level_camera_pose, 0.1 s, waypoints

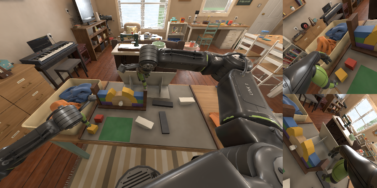R 9 339 429, 14 99 4, -28 0 96, 63, tips 15 8 124, 24 85 126, 6 86 126, -10 40 66, -21 40 59. L -310 468 256, 7 99 11, 85 0 -53, 62, tips 15 -8 125, 24 -85 125, 6 -85 126, -10 -40 66, -21 -39 60. Base. Head -20 45. Camera 1385, 0 71 71, 100 0 0
R502585357514599504472500596063t500500500i500500500m500500500r500500500l500500500 L422617314507599511585500447062t500500500i500500500m500500500r500500500l500500500 B500500500 E500500

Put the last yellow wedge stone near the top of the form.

R524579350500600499450501587063t499499500l500501500 L424630315504599516596501473063t500501500m500499500 E503500
